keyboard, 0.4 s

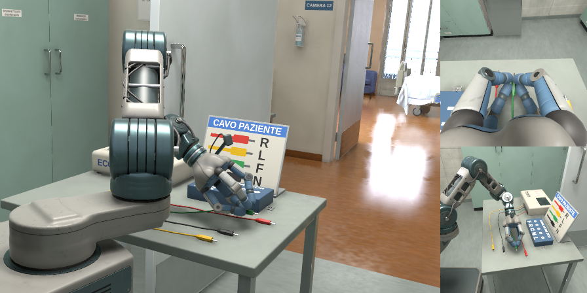R 83 410 1184, 74 59 -32, -67 61 -42, 14, tips 0 -15 155, 11 0 155, 0 18 157, -17 0 157. Camera 1270, 1 22 98, 100 -5 0

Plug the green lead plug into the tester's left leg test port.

> a9 r16 w52 i18 l11 x14
